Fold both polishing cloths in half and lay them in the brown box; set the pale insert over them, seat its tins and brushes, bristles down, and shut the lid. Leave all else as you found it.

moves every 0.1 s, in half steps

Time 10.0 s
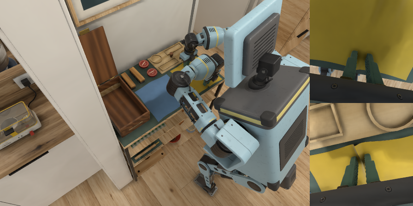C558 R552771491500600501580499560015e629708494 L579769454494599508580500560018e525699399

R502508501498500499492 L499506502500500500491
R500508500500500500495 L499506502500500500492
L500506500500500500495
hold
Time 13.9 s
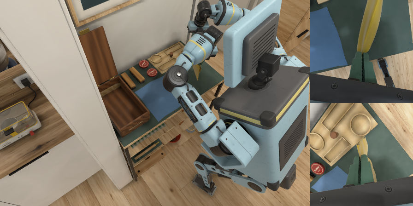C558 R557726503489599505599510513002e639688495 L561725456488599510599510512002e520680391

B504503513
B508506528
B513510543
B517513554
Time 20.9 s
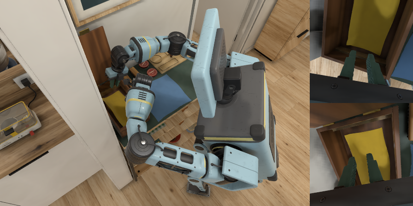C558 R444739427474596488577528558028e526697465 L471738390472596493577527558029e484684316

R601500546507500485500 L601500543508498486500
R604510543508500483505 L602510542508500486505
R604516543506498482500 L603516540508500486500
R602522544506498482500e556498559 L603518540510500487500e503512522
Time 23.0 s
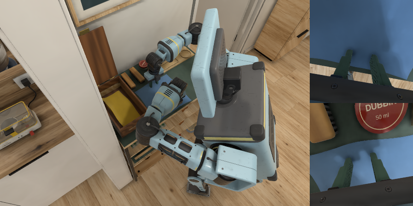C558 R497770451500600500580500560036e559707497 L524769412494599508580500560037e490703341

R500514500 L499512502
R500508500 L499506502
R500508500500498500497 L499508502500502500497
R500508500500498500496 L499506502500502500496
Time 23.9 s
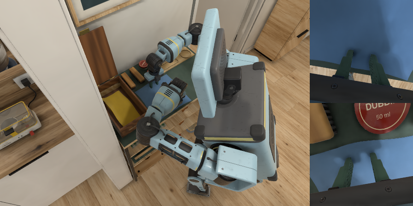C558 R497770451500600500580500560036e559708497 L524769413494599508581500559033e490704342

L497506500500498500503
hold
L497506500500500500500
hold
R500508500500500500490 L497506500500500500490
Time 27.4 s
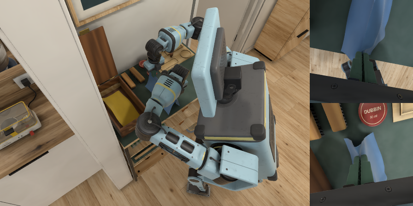C558 R497744450499600500580501560002e559697497 L523743413494599508580500559002e491690340

R464436497500500503500 L465436496499500502500
R448444495499500507500 L448444495496500505500
R437458494499500507500 L435458495496500505500
R428468495499500507500 L428470495498500506500
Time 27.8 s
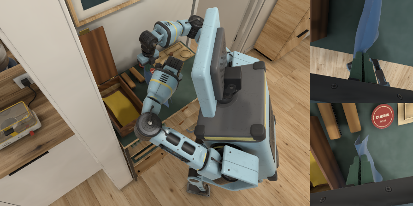C558 R487732449496600500580503560002e552692492 L513731412492599506580503559002e491684337

R424474494498500509500 L425476492497500508500
R425476492498500509500 L425478492497500508500
R434480494499500507500 L434480494498500506500
R448484495499500507500 L448484495496500505500
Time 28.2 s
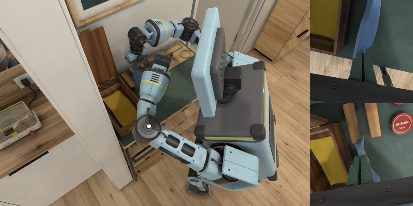C558 R471727448491600498580508560002e542690484 L497726410487599504580508559002e490683333

R467490497501500506500 L468490498
hold
L498500499
hold
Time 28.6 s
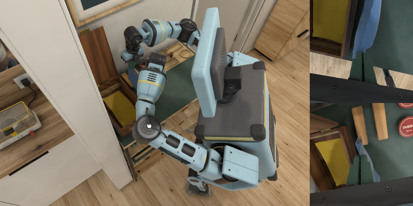C558 R467725447489599499579510560002e540689481 L493724410486599503580510559002e490682333

hold
hold
R484504488498500503500 L484506488498500503500e499492489
R465510473495500506500e480500480 L466510476495500506500
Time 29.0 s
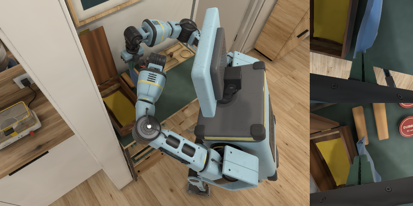C558 R465726447488599498579511560002e539690481 L491725409485599502580511559002e489682332

R448516459494500508500 L447514461494500508500
R437516454494500511500 L437518454494500508500
R436526452494500511500 L437526454493500509500
R440534456493500509500 L442534457493500509500
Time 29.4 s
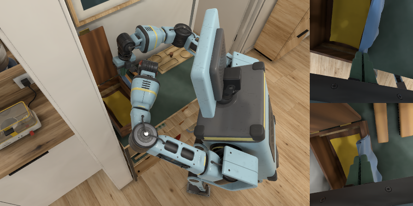C558 R453730437482598494578518559002e532691472 L479729400479598497579519558002e486683325

R450540463493500509500 L451540462494500508500
R457544467494500508500 L457546467495500506500
R464548472497500508500 L462550473497500508500
R467552474497500508500 L468552475497500508500e492518481
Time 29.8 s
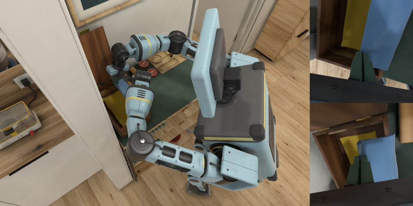C558 R443740429477597489577525558002e526697465 L469739392474596494578525558002e484689319

R469550478496500505500 L470548477496500505500e494514485
R470546479496500505500 L470546479498500503500
R473544479 L470546479498500503500
R475544480498500503500 L475544480498500503500
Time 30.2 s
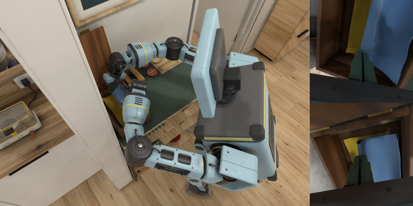C558 R437750425474596487576529558002e523703460 L463749387471595492577529557002e482693315

R475540480498500503500 L476538482498500503500
R475536483 L476536482
R477536484499500504500 L478536483499500502500
R478534483 L478534483
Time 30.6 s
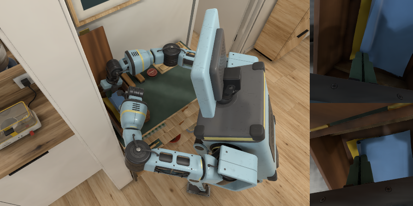C558 R432758421472595486576531557002e520708454 L458757384469595490577530557002e481697313

R479532484 L479530484498500503500
R483526486499500502500 L483528486
R491516493 L491516493
R497506498
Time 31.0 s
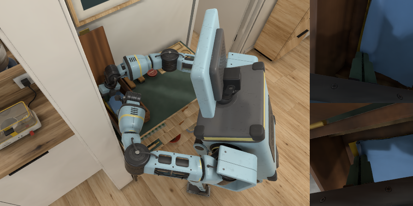C558 R428764418471594485575532557002e518711448 L454763381468594489576532556002e481700311

hold
hold
R499500502500500500514 L500502500500500500514
hold
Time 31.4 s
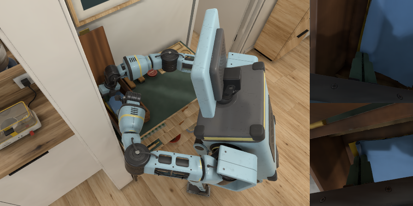C558 R428764418471594485575532557007e518711448 L454763381468594489576532556008e481700311

hold
hold
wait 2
R506478505 L505482504e502482504
R513454510 L511458509
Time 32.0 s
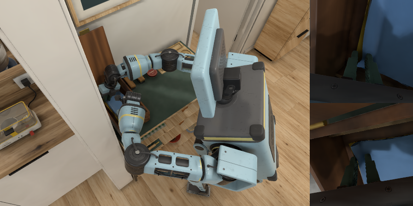C558 R428763418471594485575532557016e518710449 L454762381468594489576532556016e481699311

R519428515 L519430515
R528412519 L525414517
R538408530 L527404508
R551422542501500496504 L529410492e510446487
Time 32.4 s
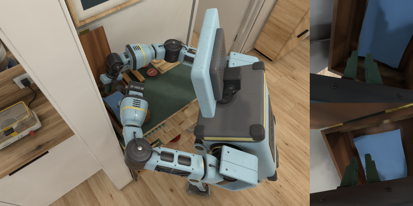C558 R434745423470594485575533557016e522701458 L459744384468594490576532556016e482690313

R564454558502500494500 L529432457
R573484569503500492504 L526460421
R576502575503500492500 L524476404
R578508576503498492503e562498576 L523482399
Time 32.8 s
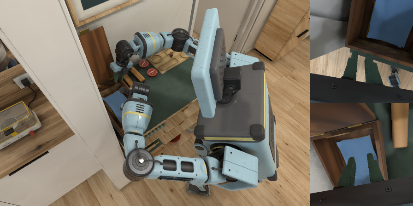C558 R449739437474596487577528558024e533698475 L465734369468594490576532556016e483684298

R581512578505500491500 L524484397
R579512577503500490503 L525484400
R579512577503500490500 L523486399e527498400
R578512576503498492504 L522486398e536496401
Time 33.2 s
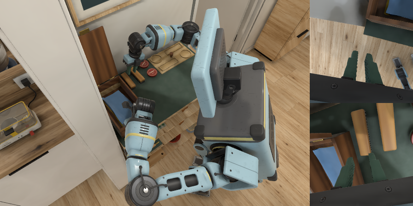C558 R464741452479597490578523558030e548699490 L470730350467594490576532556016e488683276

R578512576503498492500 L523484399
R579512577505500491503 L523484399
R578510576505500491500 L522484400
R578512576505500491503 L522484400
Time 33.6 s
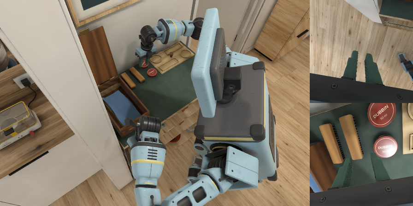C558 R484743471486599493579516560037e564700499 L475726325467594490576532556016e498685255

R579510577503500492500 L522484400
R579510577503500492503 L523486406
R578510576503500490500 L518488425
R576510575505500491504e572498515 L511492447500500500500
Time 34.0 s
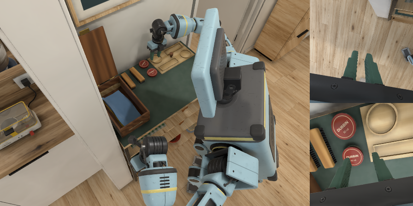C558 R501745488492600495579509560043e581702505 L480723305467594490576533556016e512691238

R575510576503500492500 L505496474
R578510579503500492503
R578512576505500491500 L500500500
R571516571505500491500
